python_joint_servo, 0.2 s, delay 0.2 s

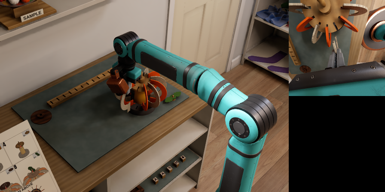R joints -7 -3 99 1 84 -104, 618 76 177, 0 2 -100, -93 -37 -1, 3. Base. Camera -365 741 1176, 60 -46 -65, -59 -81 3
arm.servo_j([-0.127, -0.059, 1.736, 0.020, 1.462, -1.822])
arm.gripper.move(0.003)
base.move(0.000, 0.000, 0.000)

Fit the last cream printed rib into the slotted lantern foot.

arm.servo_j([-0.063, -0.073, 1.756, -0.010, 1.448, -2.143])
arm.gripper.move(0.000)
